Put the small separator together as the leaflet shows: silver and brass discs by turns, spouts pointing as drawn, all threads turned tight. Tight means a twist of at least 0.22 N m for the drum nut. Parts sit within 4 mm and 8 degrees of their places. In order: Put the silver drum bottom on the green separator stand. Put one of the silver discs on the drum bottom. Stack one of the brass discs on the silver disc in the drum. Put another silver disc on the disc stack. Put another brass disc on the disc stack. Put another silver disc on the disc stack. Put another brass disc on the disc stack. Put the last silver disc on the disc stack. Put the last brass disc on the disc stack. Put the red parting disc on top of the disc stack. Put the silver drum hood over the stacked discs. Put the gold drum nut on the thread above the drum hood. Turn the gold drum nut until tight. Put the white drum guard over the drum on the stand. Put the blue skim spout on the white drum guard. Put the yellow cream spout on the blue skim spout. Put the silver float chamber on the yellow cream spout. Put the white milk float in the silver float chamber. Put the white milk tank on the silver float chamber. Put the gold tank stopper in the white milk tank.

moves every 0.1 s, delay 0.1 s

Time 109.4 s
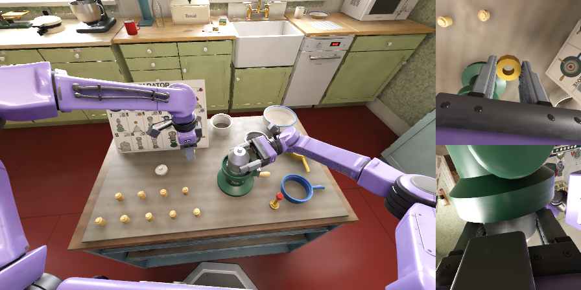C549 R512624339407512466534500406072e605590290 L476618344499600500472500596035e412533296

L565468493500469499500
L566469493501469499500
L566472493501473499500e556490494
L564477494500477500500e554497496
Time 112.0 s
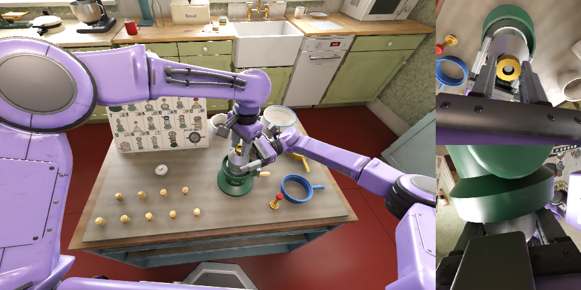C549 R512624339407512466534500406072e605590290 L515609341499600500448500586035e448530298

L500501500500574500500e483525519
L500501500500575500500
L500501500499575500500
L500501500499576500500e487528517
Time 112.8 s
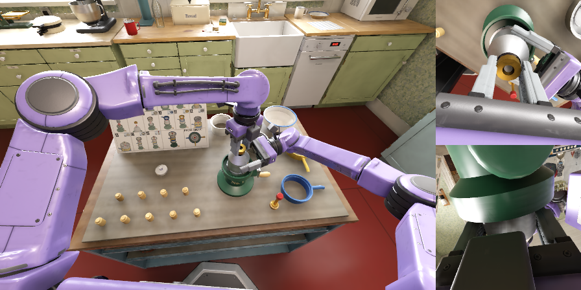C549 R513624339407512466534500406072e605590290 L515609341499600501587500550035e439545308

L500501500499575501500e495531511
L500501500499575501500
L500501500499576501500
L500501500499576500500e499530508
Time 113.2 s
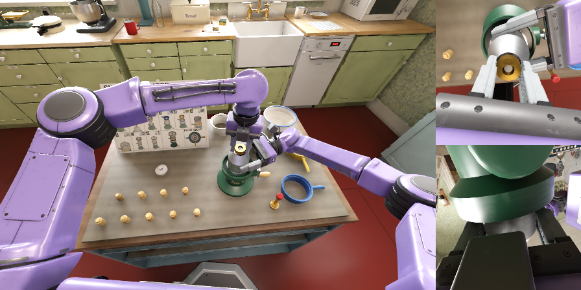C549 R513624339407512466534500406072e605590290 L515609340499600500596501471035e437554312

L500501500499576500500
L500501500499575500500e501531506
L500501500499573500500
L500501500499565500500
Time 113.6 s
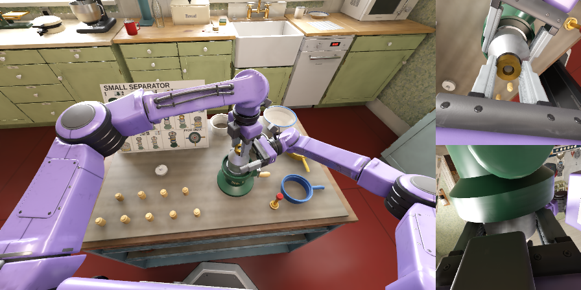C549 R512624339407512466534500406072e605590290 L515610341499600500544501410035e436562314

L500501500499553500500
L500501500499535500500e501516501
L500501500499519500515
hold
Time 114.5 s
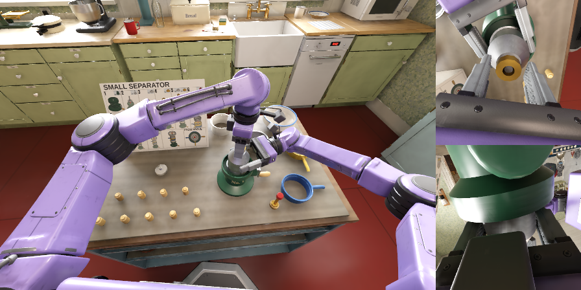C549 R512623339407512466534500406072e605590290 L515609341499600500477500403050e437570315

L501499500500483499500
L500499500500470499500
L500500500500458500500e496485498
L500500500500445500500
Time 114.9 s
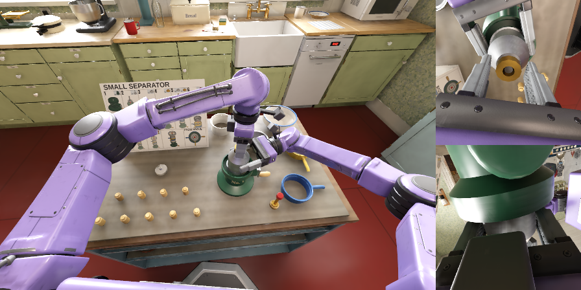C549 R512623339407512466534500406072e605590290 L515609341500600500491500400050e437568315

L500500500500436500500e499477497
L500499500500429500500
L500499500500426500500e500475495
L500500500500425500500
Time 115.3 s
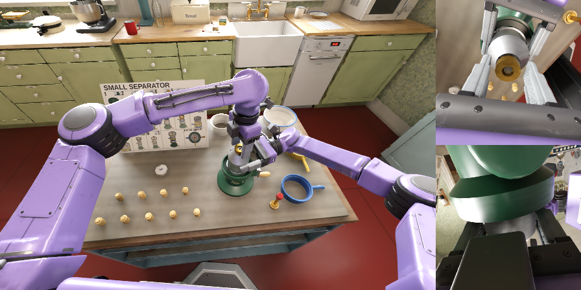C549 R512624339407512466534500406072e605590290 L516610341500600500552500415050e436562314

L500500500500425500500
L500500500500425500500e503472491
L500499500500425500500
L499499500500425500500e505474490
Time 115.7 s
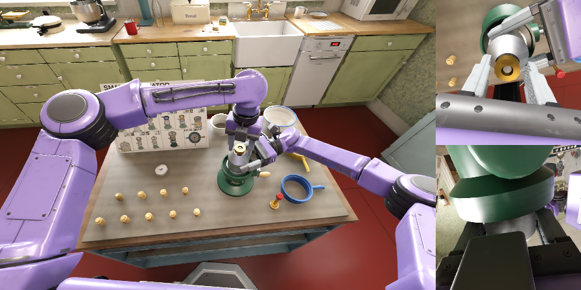C549 R512624339407512466534500406072e605590290 L516610341500600500598500480050e437553312

L499499501500425500500
L499500500500425500500
L500500500500425500500e510474487
L500500500500424500500
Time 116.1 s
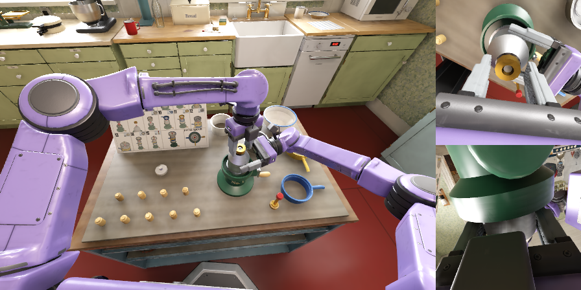C549 R512624339407512466534500406072e605590290 L516610341500600500582500558050e439544308

L500499501500424500500
L500499500500425500500e514476484
L500499500500425500500
L500500500500425500500
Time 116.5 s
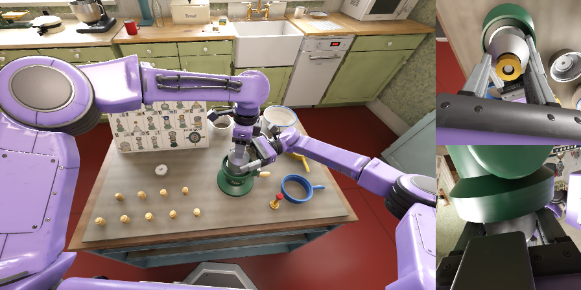C549 R512624339407512466534500406072e605590290 L516610341500600500513500599050e443536303

L499500501500425500500e518479481
L499499501500425500500
L499499501500425500500
L500499500500425500500e521484479
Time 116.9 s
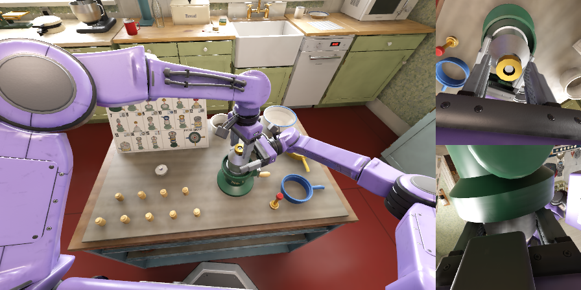C549 R512624339407512466534500406072e605590290 L515610341500600500436500577050e448529297

L500499500500424500500
L500500500500424500500
L500500500500425500500
L500500501500425500500e517493485
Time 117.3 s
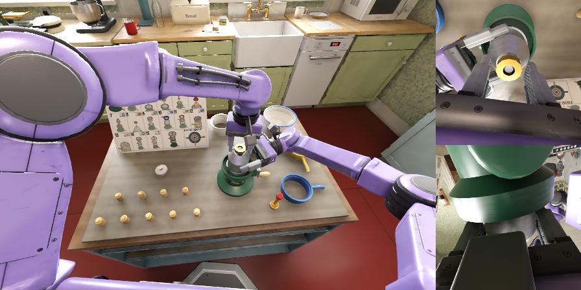C549 R512624339407512466534500406072e605590290 L515610340500600500400500506050e456524291

L500499501500425500500e508496492
L500499500500425500500e502499498
L499500500501425500500e501499498
L500500500501425500500e505498495
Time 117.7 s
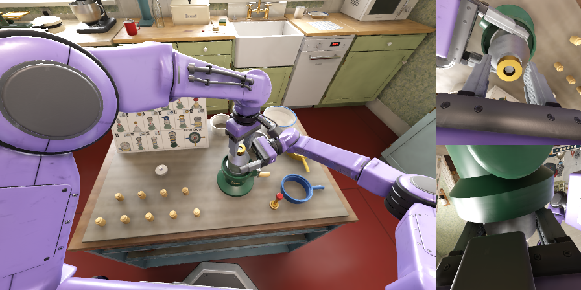C549 R512624339407512466534500406072e605590290 L515610341500600500428500431050e460523287

L500500500500426500500e505498495
L500500500500435500500e504499496
L500500500500447500500e502500498
L500500500500465500500
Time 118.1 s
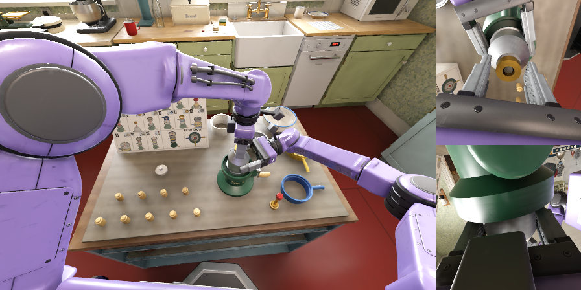C549 R512624339407512466534500406072e605590290 L515610341500600500499500400050e461522286

hold
hold
L500500500500498500460
L499500500500500500460
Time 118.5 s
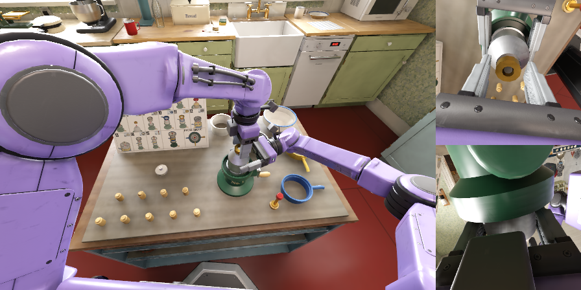C549 R512624339407512466534500406072e605590290 L516610341500600500528500404050e462522285

L499500500500500500460
L499500500500500500490
L500500500500500500490
L500500500500500500490
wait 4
L500500500500516500500
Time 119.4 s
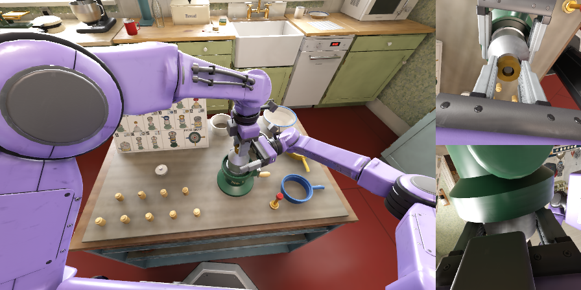C549 R512624339407512466534500406072e605590290 L516610341500600500529500404033e462522285

L500500500500533500500
L500500500500553500500e481506516
L500500500500564500500
L500500500500571500500
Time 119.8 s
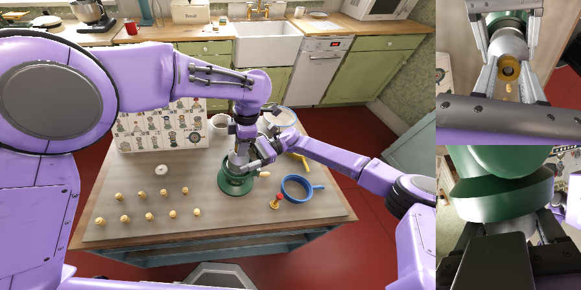C549 R512624339407512466534500406072e605590290 L515610341500600500502500400033e459523287

L500500500500574500500e475513523
L500500500500576500500
L500500500500576500500
L500500500500576500500e477520522
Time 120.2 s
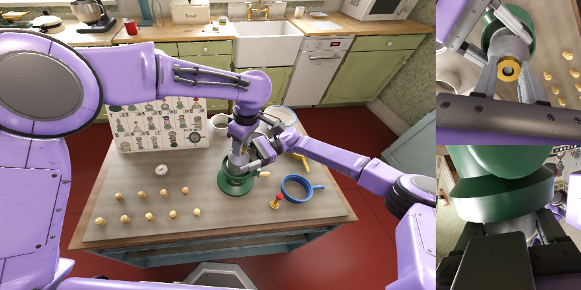C549 R512624339407512466534500406072e605590290 L516610340500600500430500428033e452526294

L500500501500576500500
L500500501499576500500
L500500501499576500500e482525520
L501500501500576500500
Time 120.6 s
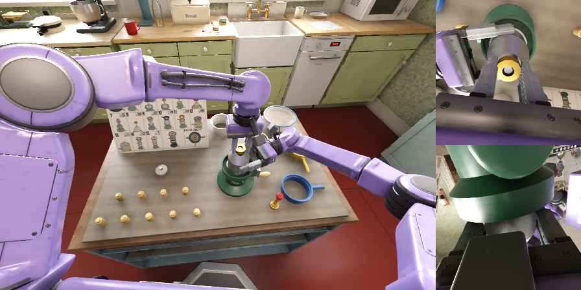C549 R513624339407512466534500406072e605590290 L515610340500600500400500503033e445532301

L501500501500576500500e485528518
L501500500500576500500
L501500500500576500500e489529515
L501500500500576500500
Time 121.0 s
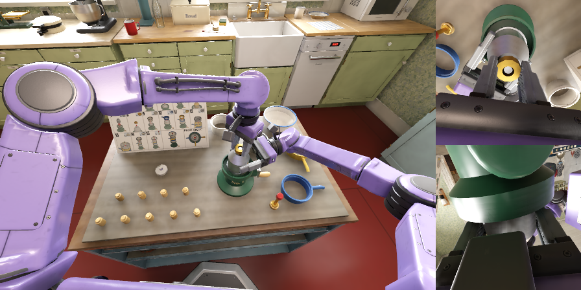C549 R513624339407512466534500406072e605590290 L515610341500600500435500576033e440540306

L501500500500576500500e492529513
L501500500500576500500
L501500500500576500500e495529511
L501500499500576500500
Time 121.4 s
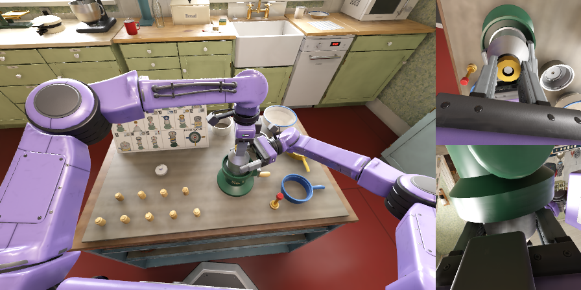C549 R513624339407512466535500406072e605590290 L515610341500600500512500599033e437549310

L501500499500577500500e498529509
L501500499500577500500
L501500499500577500500e500530507
L501500499500576500500
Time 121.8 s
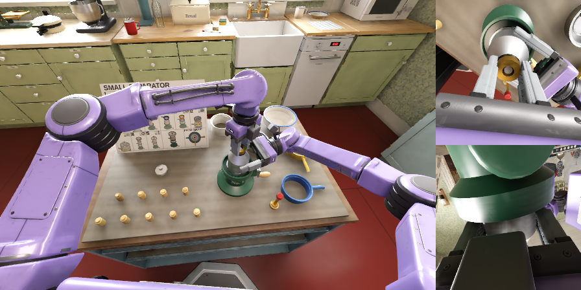C549 R512624339407512466535500406072e605590290 L515610341500600500581500558033e436558313

L501500498500576500500e502531505
L501500498500576500500
L501500498500576500500e505530503
L500500499500577500500
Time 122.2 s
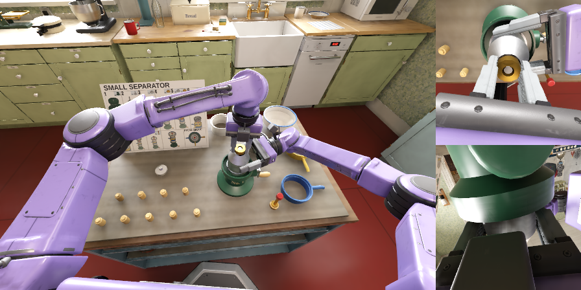C549 R512624339407512466534500406072e605590290 L515610341500600500598500480033e436567315

Re500500500 L500500499500577500500e507530501
L500500499500577500500
L500500499500576500500e510530499
L500500499500576500500
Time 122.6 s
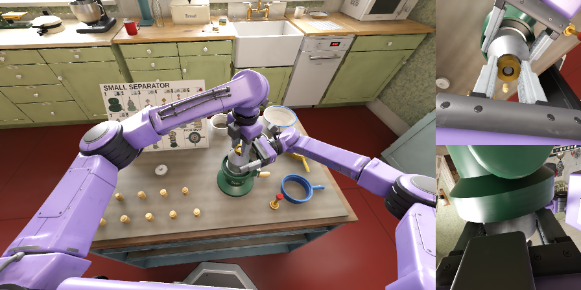C549 R512624339407512466534500406072e605590290 L515610341500600500551500414033e438576315

L500500499500574500500
L500500500500566500500e510522497
L500500500500554500500
L500500500500535500500
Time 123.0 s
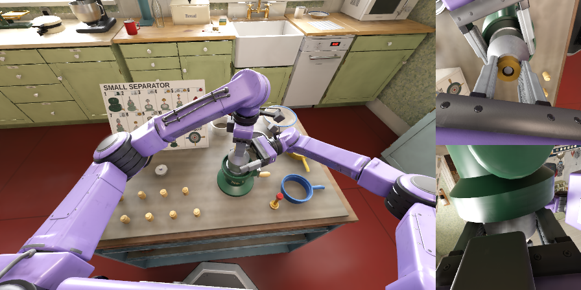C549 R512624339407512466534500406072e605590290 L515610340500600500473500404033e441584314

L500500500500519500517
hold
hold
hold
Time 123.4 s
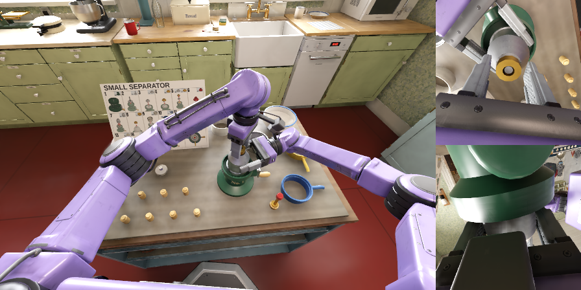C549 R512624339407512466534500406072e605590290 L515610341500600500445500416050e442587314

hold
hold
L500500500500492500500
L500500500500483500500
L500500500500470500500e495493501
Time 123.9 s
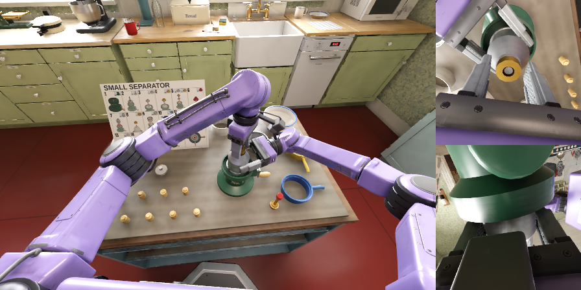C549 R512624339407512466534500406072e605590290 L515610341500600500448500415050e443587314

L500499500500459500500
L500499500500447500500
L500500500500438500500e490479502
L500500500500432500500
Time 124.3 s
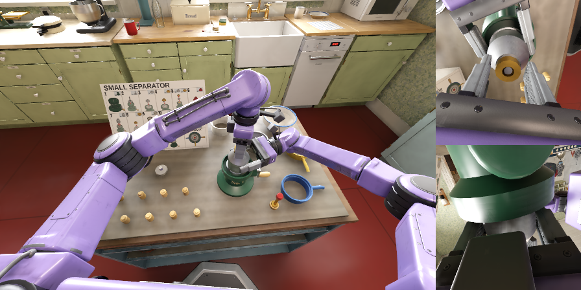C549 R512624339407512466534500406072e605590290 L516610341500600500491500400050e441583315

L500500500500429500500e492476502
L500499500500428500500
L500499500500427500500e494476500
L500499500501427500500
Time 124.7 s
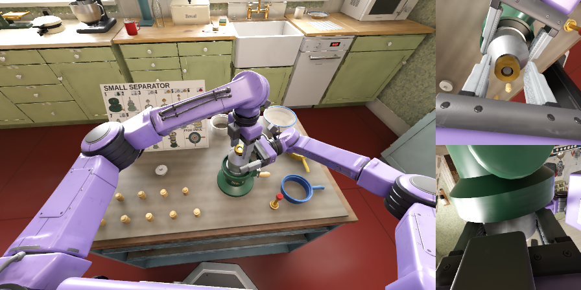C549 R512624339407512466534500406072e605590290 L516610341500600500562500422050e438576315

L500500500500427500500
L499500500500427500500e495473497
L499500500500427500500
L500499500500427500500e497475495
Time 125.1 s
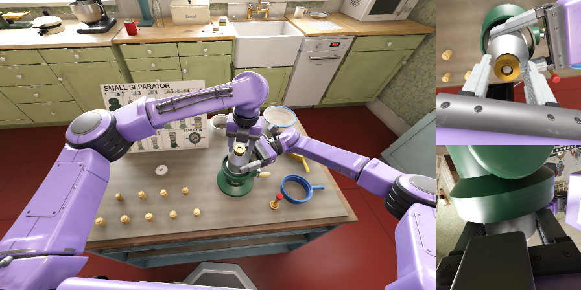C549 R512624339407512466534500406072e605590291 L516611341500600500600500490050e437567315

L500499500500428500500
L500499500500428500500e500475494
L500500500500428500500
L500500500500427500500e502474492
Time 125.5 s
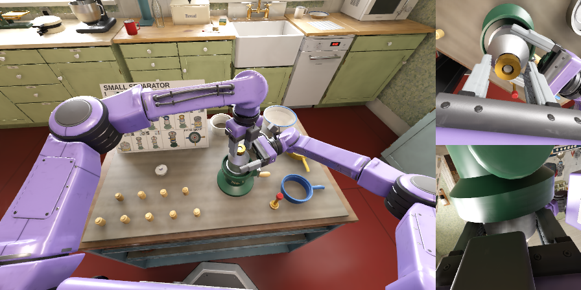C549 R512624339407512466534500406072e605590290 L516610341500600500577500564050e436558313

L500500500500427500500
L500499500500427500500e505475491
L500499500500427500500
L499499500500427500500
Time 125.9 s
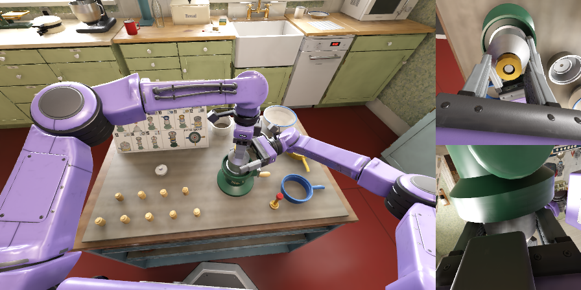C549 R512624339407512466534500406072e605590290 L516610340500600500509500600050e437550310

L499499500500427500500e508475488
L500499500500428500500
L500500500500428500500
L500500501500428500500e512476485
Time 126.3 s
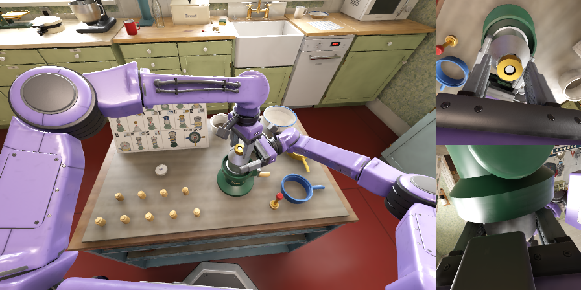C549 R512624339407512466534500406072e605590290 L516610340500600500435500576050e440541307

L500500501500427500500
L500499500500427500500e513479484
L499499500500427500500
L500499500500427500500
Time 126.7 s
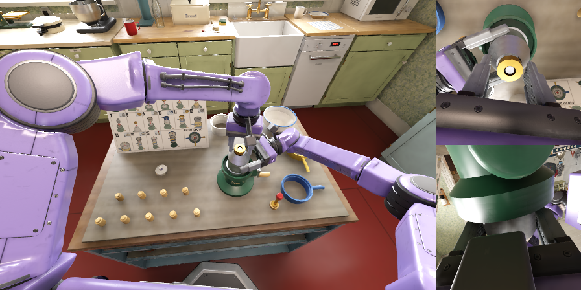C549 R512624339407512466534500406072e605590290 L516610340500600500400500507050e444534302

L500500500500427500500e518481480
L500500501501427500500
L499500500501428500500
L500499500500428500500e520486480
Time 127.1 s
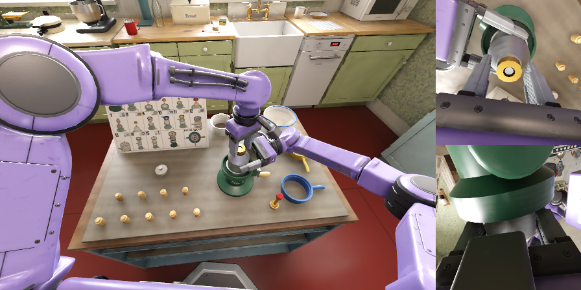C549 R512624339407512466534500406072e605590290 L516610340500600500425500434050e450528296

L500499500500429500500
L500499501500437500500
L500500501500449500500
L499500500501467500500
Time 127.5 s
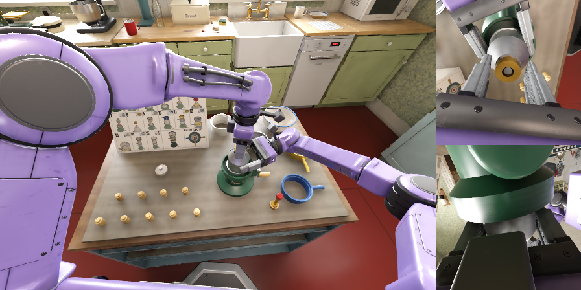C549 R512624339407512466534500406072e605590290 L516610341500600500490500401050e457524289

L500500500
L500500500500493500500
L500500500500498500460
L500500500500499500460
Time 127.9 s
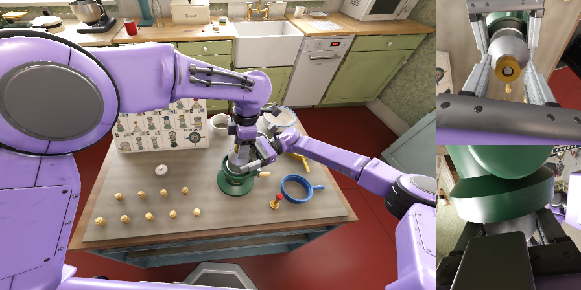C549 R512624339407512466534500406072e605590290 L516610341500600500511500401049e460522286

L500500500500500500465
hold
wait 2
L500500500500516500500e491502507
L500500500500533500500
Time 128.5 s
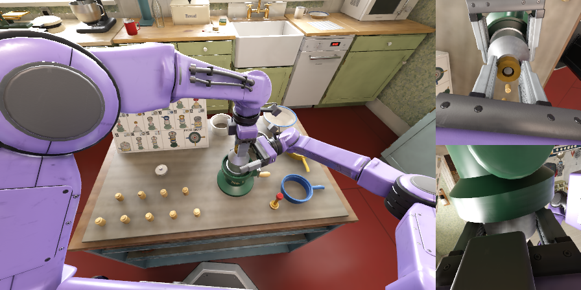C549 R512624339407512466534500406072e605590290 L516610341500600500512500401034e460522286

L500500500500551500500
L500500500500563500500
L500500500500569500500e476513521
L500500500500573500500
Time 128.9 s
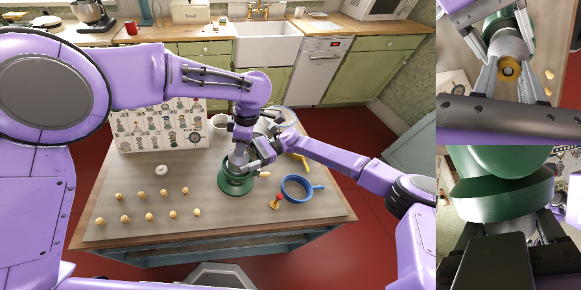C549 R512624339407512466534500406072e605590291 L516610341500600500468500405033e456524290

L500500500500574500500
L500500501500574500500e478519522
L500500501500574500500
L501500501500574500500
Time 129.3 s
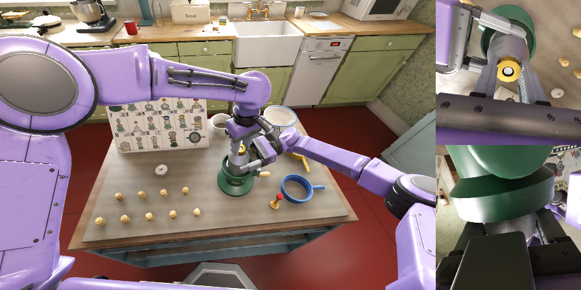C549 R513624339407512466534500406072e605590290 L516610340500600500410500457033e449529297

L501500501500574500500e482524520
L501500501500574500500
L501500501500574500500
L501500501500574500500e487527517
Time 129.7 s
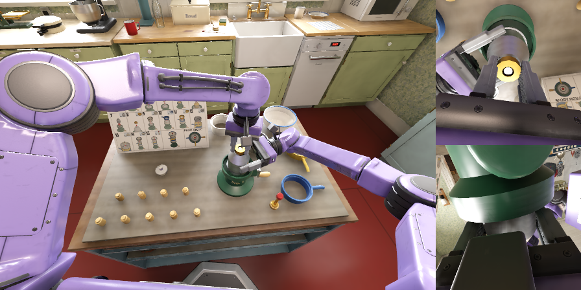C549 R513624339407512466534500406072e605590291 L515610340500600500407499536033e443536303

L502500501500574500500
L502500501500574500500e489530515
L502500500500575500500
L502500500500575499500
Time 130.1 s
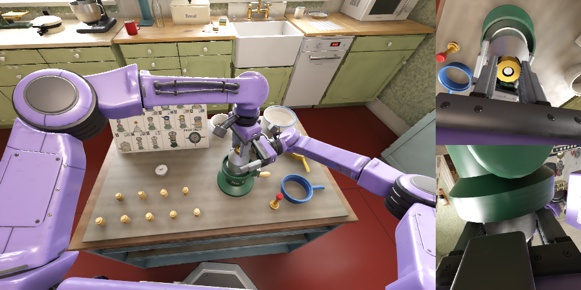C549 R513624339407512466534500406072e605590290 L515610341499600500461500592033e439544308

L502500500500575499500e494528511
L502500499500574500500
L502500499500574500500e496530509
L502500499500574500500
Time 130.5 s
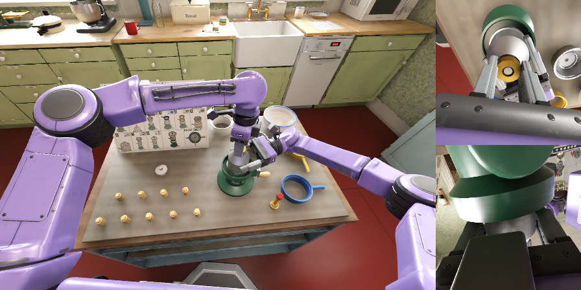C549 R513624339407512466535500406072e605590290 L515610341500600500540500592033e437552311

L502500499500575500500e499530507
L502500499500575500500
L502500498500575500500e500530505
L501500498500575500500
